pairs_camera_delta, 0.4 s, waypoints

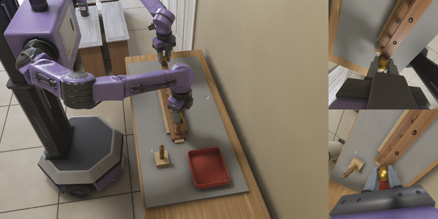R 57 26 1103, 0 66 75, 55 -63 56, 28. L -1 -234 1332, 0 66 75, -87 37 -33, 28. Base. Camera 988, 0 -66 -75

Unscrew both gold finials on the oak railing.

R: position x=+0 y=+1 z=+1 rotation rx=+0.2 ry=+27.3 rz=+30.9 grip=+18 | L: position x=+1 y=+1 z=+0 rotation rx=+0.0 ry=+27.4 rz=+31.1 grip=+20 | base forward=+0 left=+0 turn_left=+0.0
